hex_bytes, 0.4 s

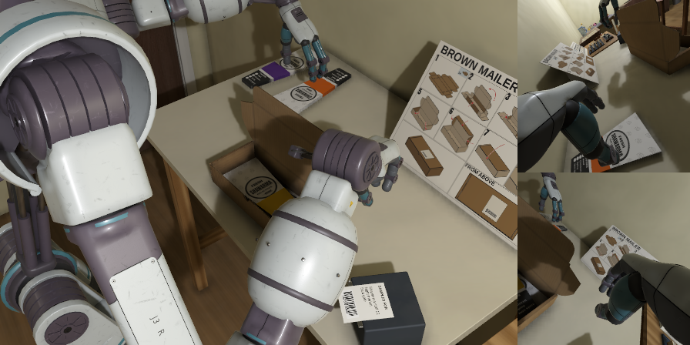R 170 776 784, 10 99 13, 60 -17 78, 26, tips 21 35 153, 30 81 154, 6 82 155. L 60 847 1351, 1 100 -1, -63 2 78, 96, tips 22 0 154, 30 -116 155, 6 -116 154. Base. Camera 1762, -5 67 74, 100 7 0

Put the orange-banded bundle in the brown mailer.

8077F97FE800800800C7B80080080080080080080080080080080080080080080031B800800800800800800800800800B2F878800
